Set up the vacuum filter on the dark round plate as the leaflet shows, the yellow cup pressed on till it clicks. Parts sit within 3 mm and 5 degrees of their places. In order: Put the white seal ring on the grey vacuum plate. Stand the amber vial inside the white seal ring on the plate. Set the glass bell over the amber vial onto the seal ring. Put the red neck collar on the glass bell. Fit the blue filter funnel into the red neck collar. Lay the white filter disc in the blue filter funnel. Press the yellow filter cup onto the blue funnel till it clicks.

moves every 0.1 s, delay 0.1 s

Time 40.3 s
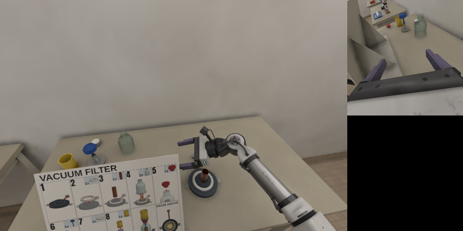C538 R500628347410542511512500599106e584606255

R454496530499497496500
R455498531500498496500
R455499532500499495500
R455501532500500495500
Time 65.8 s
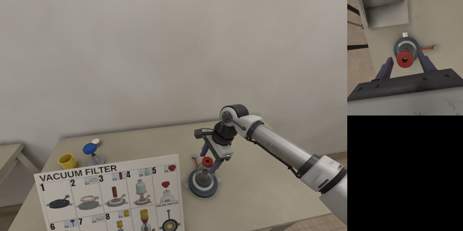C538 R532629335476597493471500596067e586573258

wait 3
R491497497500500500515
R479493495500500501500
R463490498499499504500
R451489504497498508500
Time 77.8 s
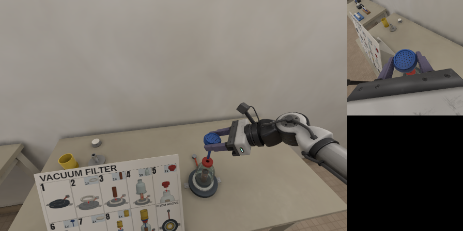C538 R529598336426557534542500591057e582555227

R500501500
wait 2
R500501500
R500503500
R499505500
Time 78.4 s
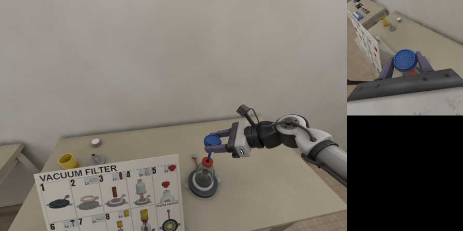C538 R530600336426558534542500591057e582555227

R499506500
R500506500
R500505500
R500505500
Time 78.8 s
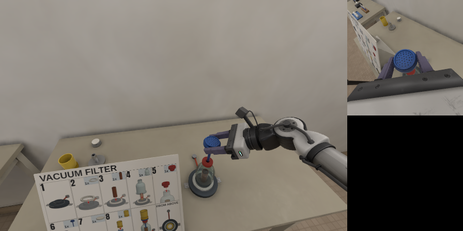C538 R529602336426558534542500591057e582556227

R499505500
R500504500
hold
hold
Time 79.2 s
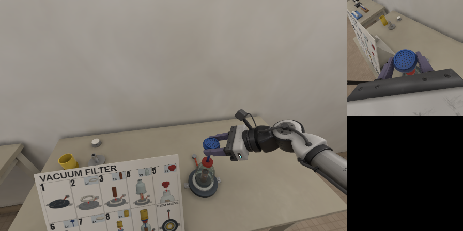C538 R529604336426558534542500591057e583557227

hold
R500508500
R500517500
R500525500
R500527500e503510503
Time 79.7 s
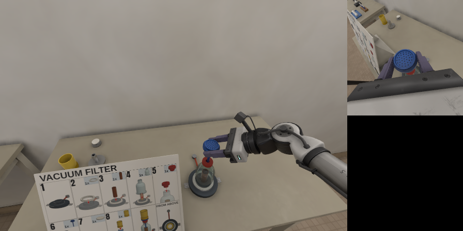C538 R529606336426558534542500591057e583559227

R500528499e503510504
R500527499
R500523499
R500517500
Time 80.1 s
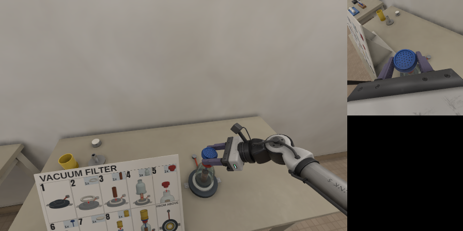C538 R529618336426557534542500591057e585564229

R500511501
R500508500
hold
hold
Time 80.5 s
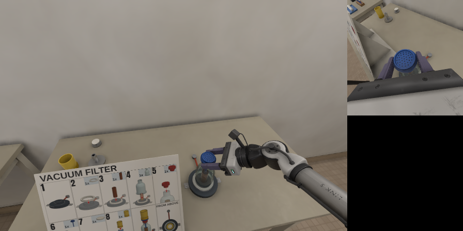C538 R529623336426558534542500591057e585567230

R500500500
hold
hold
hold
R500500500500500500525
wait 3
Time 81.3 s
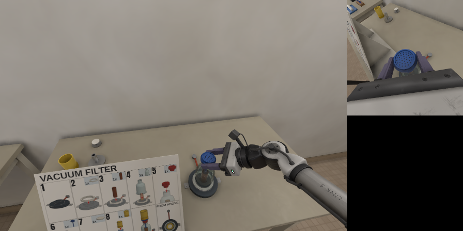C538 R529623336426558534542500591064e585567229

hold
hold
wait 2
R493494503
R484487507
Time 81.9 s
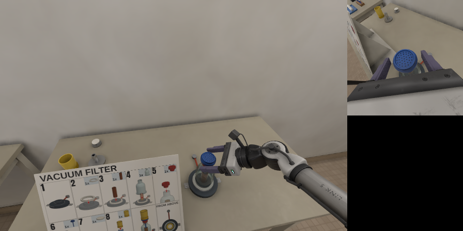C538 R529623336426558534542500591082e585567229

R472479514500499499500
R464477519499497499500
R456480525499495498500
R452487528499493498500e496480554
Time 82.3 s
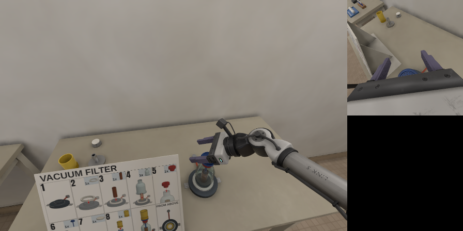C538 R520617341426558533541500591082e585561237

R450495529499492497500e493483560
R449502528499491496500
R449507527499491495500
R448509526499492495500
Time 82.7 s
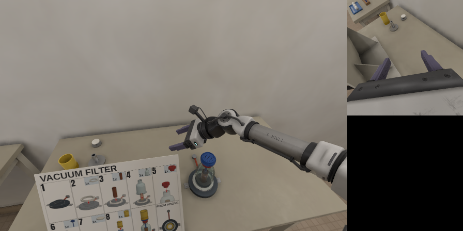C538 R497614353425563522529501596082e583555260

R448510525499493495500
R448511524499493495500
R448511523499494495500e466491556
R448512523499494495500e462493554
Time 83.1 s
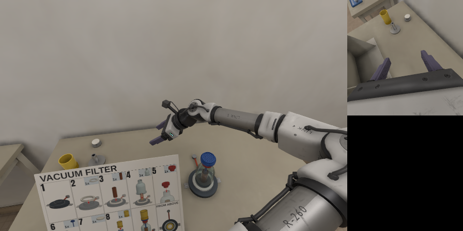C538 R479618362428568514520501598082e574552284

R448512523500495495500e459494550
R448512523500496495500
R448513522500497495500
R448513522500498495500
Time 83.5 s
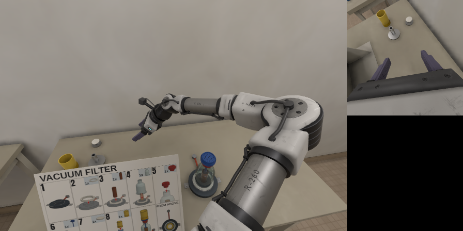C538 R456623373432573508512501599082e557550305

R448514522500499495500
R447514521500500495500
R447515520500502496500
R447515518500504496500
